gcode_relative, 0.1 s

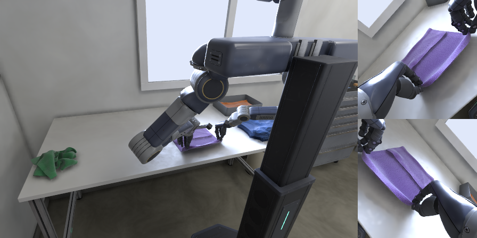R 387 -113 852, 0 0 -100, 96 26 0, 0, tips 16 37 125, 21 51 126, 9 52 126, -12 47 121, -28 49 109. L 386 108 852, 0 0 -100, -96 27 0, 0, tips 15 -35 125, 21 -50 126, 7 -50 125, -12 -47 122, -28 -49 109. Base. Camera -428 544 1491, 81 -37 -46, -40 -91 4

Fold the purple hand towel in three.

T1 G91 G1 X7.1 Y-0.2 Z7.4 A-0.2 B0.6 C0.0 S0.0
T2 G91 G1 X7.1 Y-0.1 Z7.3 A-0.1 B0.5 C0.0 S0.0
